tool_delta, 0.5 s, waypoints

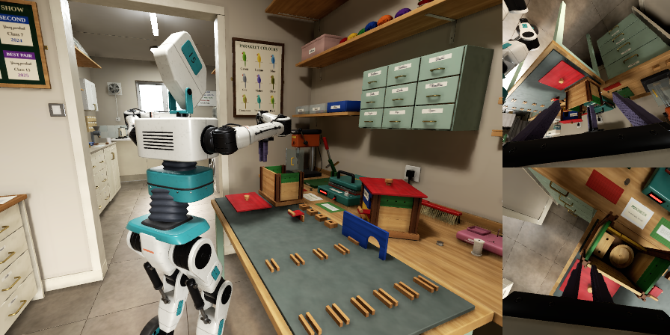R 71 225 1349, 0 100 0, 67 0 -75, 22. L -237 145 1424, 71 68 -18, 24 0 97, 128. Base. Camera 1240, 0 20 98, 100 0 0

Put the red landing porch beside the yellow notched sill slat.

R452612503500502514545 L500500500 B500500500
